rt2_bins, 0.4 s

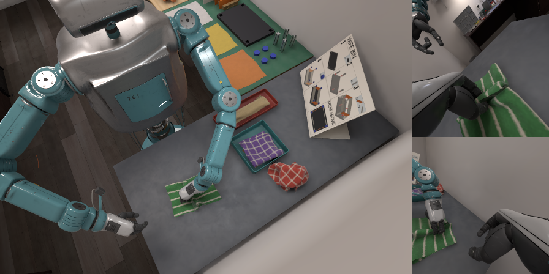R 498 -237 922, -9 42 -90, 92 38 9, 17, tips 15 24 124, 15 69 125, 7 43 74. L 482 -38 776, 0 -1 -100, 2 100 -1, 1, tips 16 -42 122, 20 -57 124, 4 -58 124. Base. Camera 719 -42 1781, -40 19 -90, 52 86 -5

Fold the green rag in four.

0 128 128 128 128 128 128 210 128 128 128 128 128 128 128 128 128 128 127 130 128 128 128 255 128 123 126 128 131 126 129 129 127 128 128 128
